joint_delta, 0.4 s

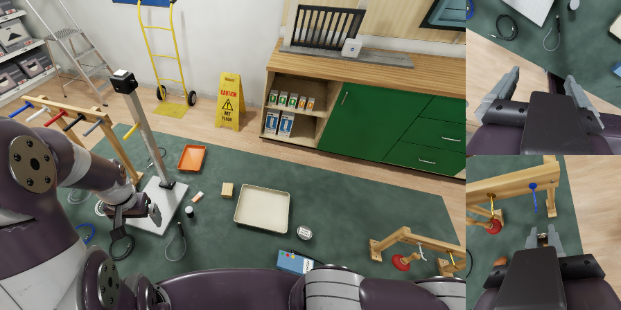R joints 102 68 0 69 -126 -51 60, 84 -744 188, 60 -21 -77, -34 -94 0, 21. L joints 16 1 11 138 0 30 -15, 285 250 316, 0 0 -100, 0 -100 0, 94. Torso joints 807. Base. Camera 17 -7 900, 66 -2 -75, -4 -100 0

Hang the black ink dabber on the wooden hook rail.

R489506501494510509501479 L499500500500499500502500
